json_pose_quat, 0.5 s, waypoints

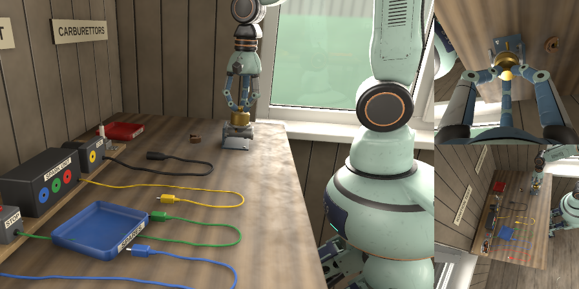R 286 -129 113, 1 0 -100, 65 -76 0, 17, tips 0 -17 147, 15 8 146, -14 8 146. Base. Camera 403 728 325, -6 -93 -36, -100 5 4
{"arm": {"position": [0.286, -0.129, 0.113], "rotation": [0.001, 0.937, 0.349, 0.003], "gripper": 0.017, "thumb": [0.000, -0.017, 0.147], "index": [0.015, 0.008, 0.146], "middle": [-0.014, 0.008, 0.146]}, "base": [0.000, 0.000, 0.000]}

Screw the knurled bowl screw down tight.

{"arm": {"position": [0.286, -0.130, 0.114], "rotation": [-0.002, 0.972, -0.237, 0.004], "gripper": 0.002, "thumb": [0.000, -0.003, 0.140], "index": [-0.001, 0.000, 0.138], "middle": [0.001, -0.002, 0.136]}, "base": [0.001, -0.001, 0.000]}
